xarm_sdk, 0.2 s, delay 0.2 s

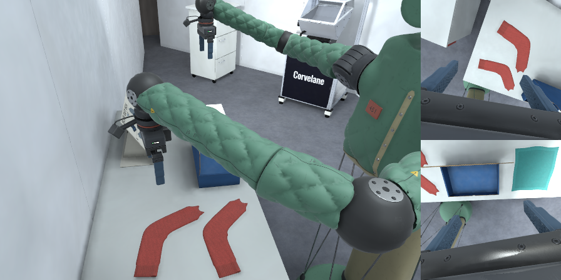R 500 -734 552, 0 0 -100, 0 -100 0, 110. L 873 -24 505, 0 0 -100, 0 -100 0, 110. Base. Camera 952 644 1013, -27 -79 -55, -95 32 0
right.set_servo_cartesian([500.4, -734.2, 551.6, -179.9, 0.1, 0.0])
right.set_gripper_position(850)
left.set_servo_cartesian([872.5, -23.9, 504.7, -179.9, 0.1, 0.0])
left.set_gripper_position(850)
base.move(0.0, 0.0, 0.0)

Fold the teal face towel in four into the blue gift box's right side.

right.set_servo_cartesian([500.8, -733.9, 551.8, -180.0, 0.1, 0.0])
left.set_servo_cartesian([872.9, -23.5, 504.6, -179.9, 0.1, 0.0])
base.move(-10.1, -56.8, -0.8)
